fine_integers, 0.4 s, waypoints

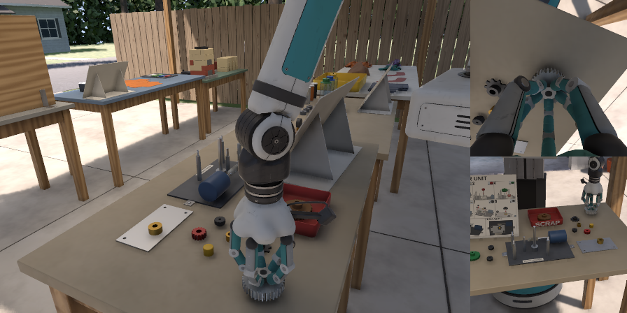R 303 414 45, 0 0 -100, 38 93 0, 21, tips 0 -19 147, 17 -6 147, 11 15 147, -10 14 147, -17 -6 147. Camera 44 775 438, 61 -70 -37, -76 -65 -3
30290,41391,4510,6062,30816,-21,2083,0,-1892,14669,1750,-555,14655,1115,1506,14685,-1034,1422,14682,-1694,-628,14712

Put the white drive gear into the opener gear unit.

37020,36624,7510,6078,30850,34,593,0,-533,13967,-3,-51,13601,-33,-94,13636,22,-122,13632,109,189,13567
